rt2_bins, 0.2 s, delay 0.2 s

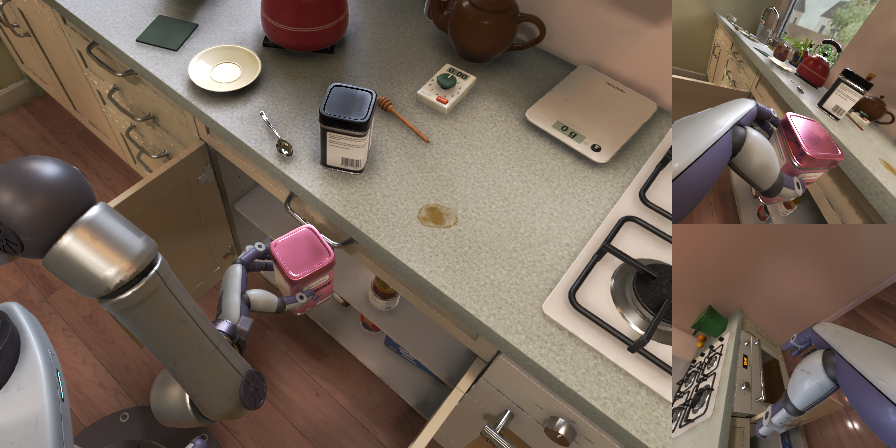R 370 -231 1087, 90 18 -40, 5 -95 -31, 106, tips 16 -12 136, 28 115 137, 5 116 138, -18 116 134. L 529 87 874, 89 18 -42, 20 -98 1, 73, tips 17 -7 137, 27 -96 138, 5 -96 138, -16 -93 134. Camera 446 -279 1571, 22 51 -83, 93 -36 2

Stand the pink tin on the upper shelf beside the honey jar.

0 128 128 128 128 128 128 0 128 128 128 128 128 128 128 128 128 128 128 128 129 139 91 128 128 128 115 128 128 128 128 128 128 128 128 128 128 128 128
